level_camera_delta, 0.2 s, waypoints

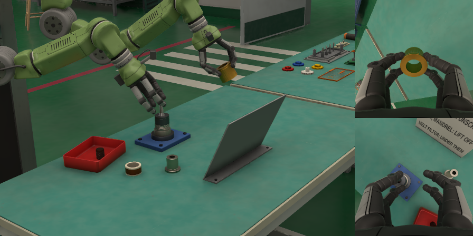R -77 558 1618, 56 83 1, 2 1 -100, 41, tips 18 -29 146, 18 28 146, -18 28 147, -18 -28 147. L 133 524 1842, 49 87 -8, -86 47 -21, 36, tips 19 26 145, 18 -26 146, -18 -26 145, -18 26 146. Base. Camera 700, -1 35 94, 100 3 0

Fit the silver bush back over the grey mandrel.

R507521447499510500501t500500500i500501500m500500500r500499500 L500499500500500500485t498469486i510545475m510545474r510455474 B500500500
